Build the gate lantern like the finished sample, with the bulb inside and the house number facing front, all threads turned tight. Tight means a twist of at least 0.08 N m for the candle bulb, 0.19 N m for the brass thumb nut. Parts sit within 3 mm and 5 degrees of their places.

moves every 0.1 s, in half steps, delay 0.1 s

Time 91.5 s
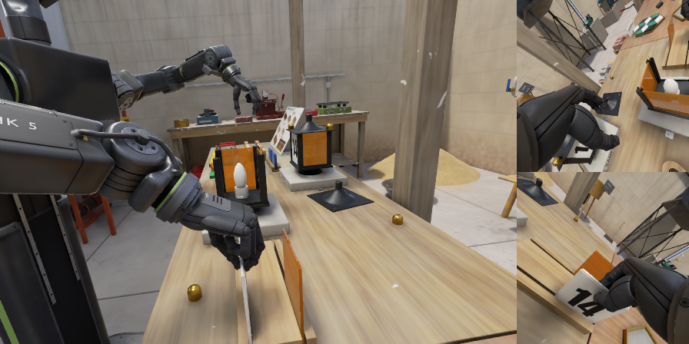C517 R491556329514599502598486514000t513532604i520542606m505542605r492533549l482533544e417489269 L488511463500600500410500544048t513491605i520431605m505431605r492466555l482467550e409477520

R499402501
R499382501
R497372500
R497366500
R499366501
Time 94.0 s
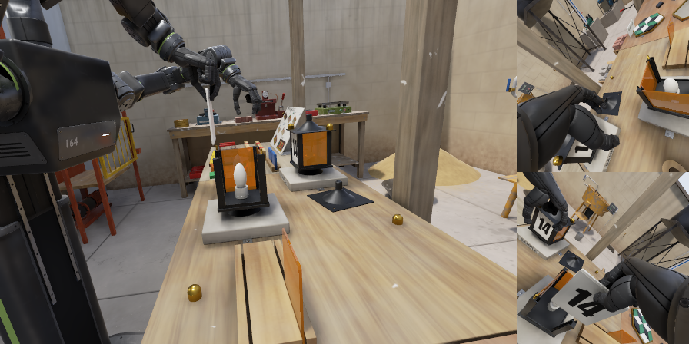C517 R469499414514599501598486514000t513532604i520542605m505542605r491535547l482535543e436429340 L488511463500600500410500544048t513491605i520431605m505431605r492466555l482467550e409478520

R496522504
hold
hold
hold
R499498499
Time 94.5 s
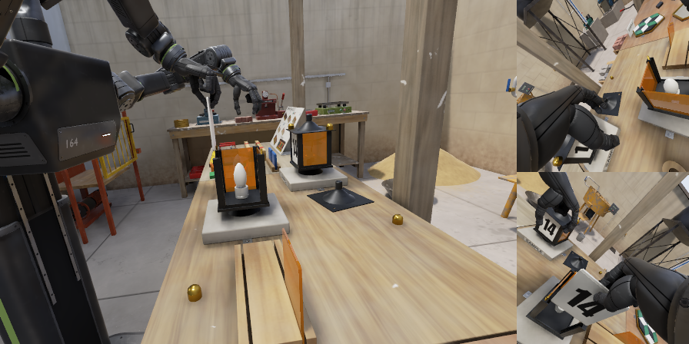C517 R468503417514599502598486514000t513532604i520542605m505542605r491535547l482535543e438430344 L488511463500600500410500544048t513491605i520431605m505431605r492466555l482467550e409478520

R499502499501502499500
R499508499
R497510500500504497500
R497512500
R497512500
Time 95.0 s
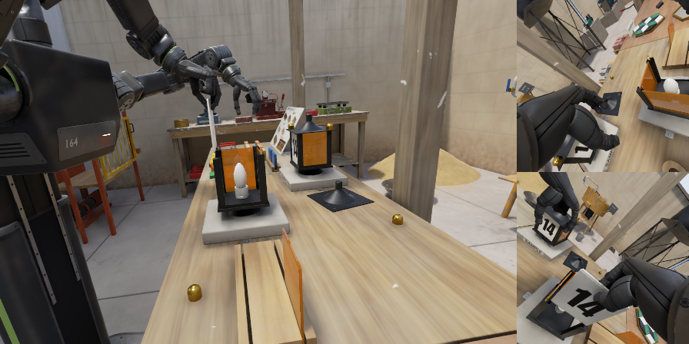C517 R468505418514599502598485513000t513532604i520542605m505542605r491535547l482535543e438431345 L488511463500600500410500544048t513491605i520431605m505431605r492466555l482467550e409478520

R496512499
R497512497
R497512497
R497512497
R499512499
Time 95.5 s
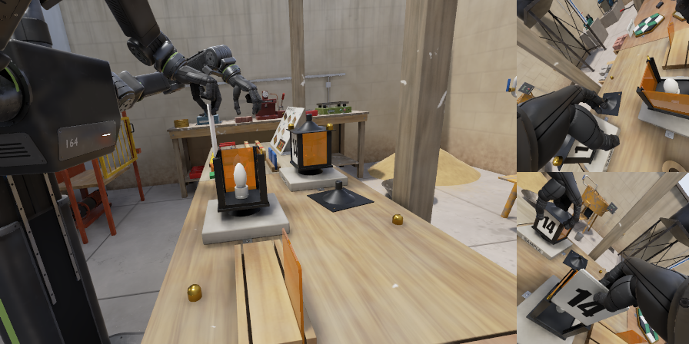C517 R468507418515599502598485512000t513532604i520542605m505542605r491535547l482535543e439432347 L488511463500600500410500544048t513491605i520431605m505431605r492466555l482467550e409478520

R499512499
R499512499
R497508497
R497504497
Ri493478487m498482488r500501500
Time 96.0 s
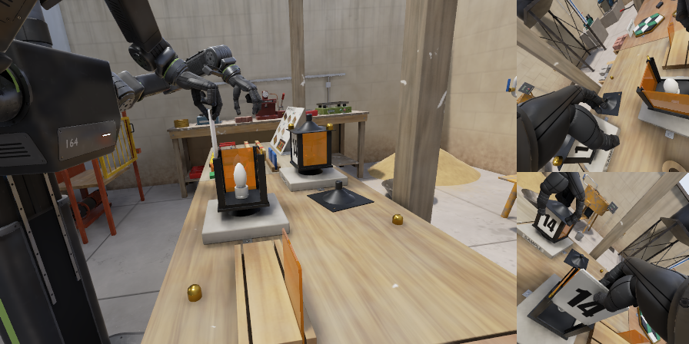C517 R468511418515599502598485512000t513532604i520542605m505542605r491535547l482535543e440433348 L488511463500600500410500544048t513491605i520431605m505431605r492466555l482467550e409478520

hold
hold
R497520497
R497544497e524526516
R499570499e548552518
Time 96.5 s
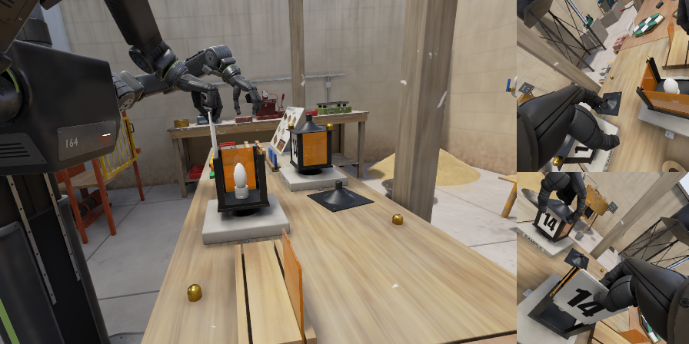C517 R468512418515599502598485512000t513532604i520542605m506542605r492536547l482535543e440433349 L488511463500600500410500544048t513491605i520431605m505431605r492466555l482467550e409478520

R499584499e566578517
R499592499e572594514
R497592497e569602511
R497582497e558598508
R496566499e544586505
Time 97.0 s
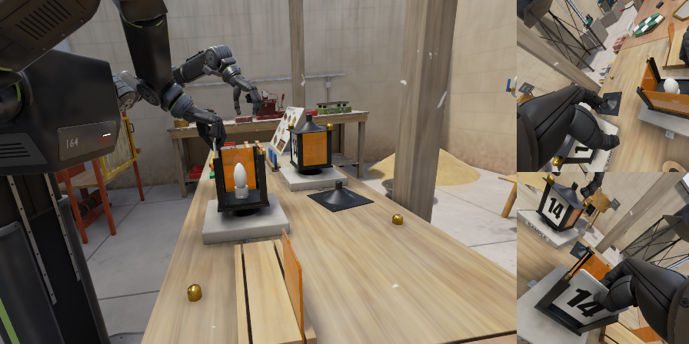C517 R468533418515599502598485512000t513532604i520542605m506542605r492536547l482535543e454450352 L488511463500600500410500544048t513491605i520431605m505431605r492466555l482467550e409478520

R496546499e528564501
R496530499e518546499
R499514499
R499504499
hold
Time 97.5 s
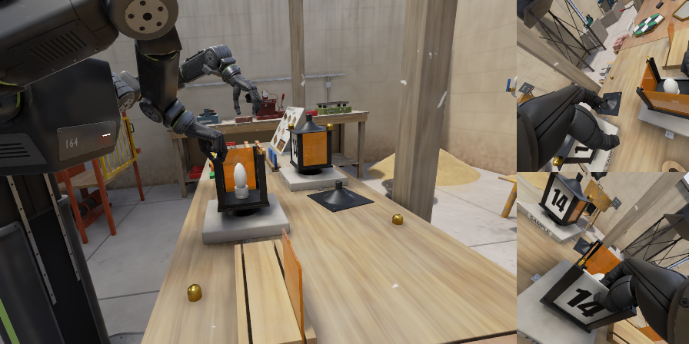C517 R468541418515599502598485512000t513532604i520542605m506542605r492536547l482535543e460463352 L488511463500600500410500544048t513491605i520431605m505431605r492466555l482467550e409478520

R499504499
hold
R499498499
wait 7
Rt506537476i494480488m498483489
R499500499t502519492i497490496m499492496
R499504499t500499500i499500500m500499500
Ri500501500m500501500
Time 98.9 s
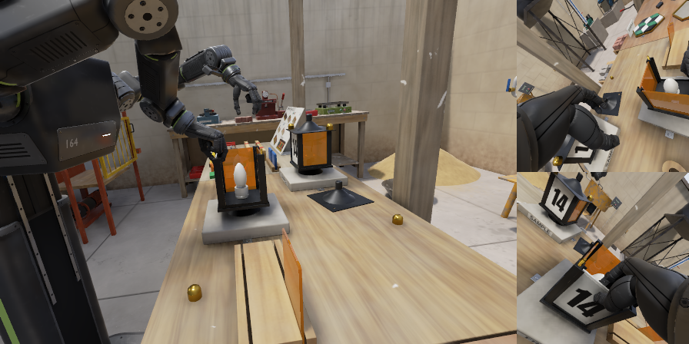C517 R468540418515599502598485512000t513532604i520542605m505542605r492536547l482535543e460463352 L488511463500600500410500544048t513491605i520431605m505431605r492466555l482467550e409478520

Rt500499500i500501500m500502500
Rt500499499i501503500m500502499
R497502497t501498499i500505500m500503499
Rt501495500i501512500m500508500r500498502l500499501
Rt501494501i501513499r500498505l500498504
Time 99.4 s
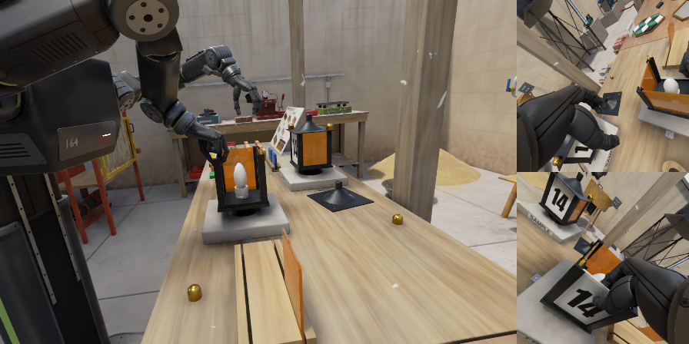C517 R468541418515599502598485512003t512528604i519543606m506545604r492536547l482535543e460463352 L488511463500600500410500544048t513491605i520431605m505431605r492466555l482467550e409478520

Rt500497501i501510498r500499504l500499503
Rt500501500i500503499r500500503l501499505
Rr500500502
Rt500502500l501499503
Ri500499500r500500502
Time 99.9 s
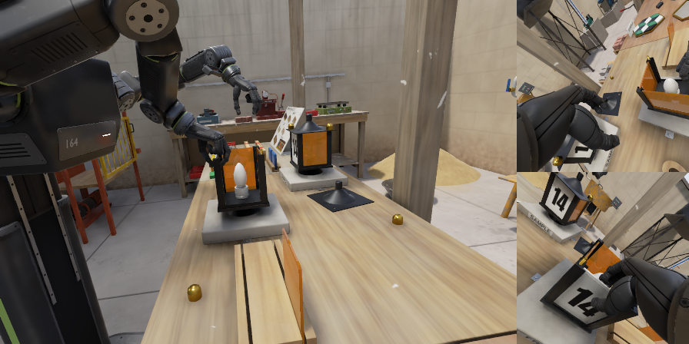C517 R468541418515599502598485512016t513525604i520554605m506552605r492534552l482533548e460463352 L488511463500600500410500544048t513491605i520431605m505431605r492466555l482467550e409478520

R499496499t500499500i500501500m500503500l500500501
R499484499t500498500i500502500r500500502l500500501
R497466497
R499436496e483454483
R500406492r500500501e461412477
